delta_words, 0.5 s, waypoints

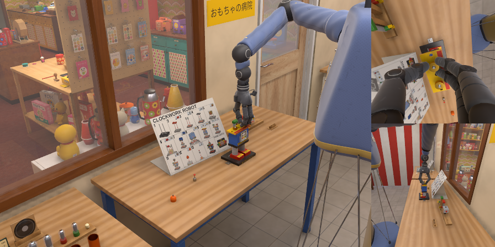R 256 802 1712, 0 100 0, 43 0 -90, 13, tips 0 -20 176, 15 13 178, -15 17 178. Base. Camera 1000, -2 42 91, 100 5 0

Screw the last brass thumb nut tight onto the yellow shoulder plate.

R left 1 near 1 cw 54 close 12t500512495i500490497m500488495 B500500500
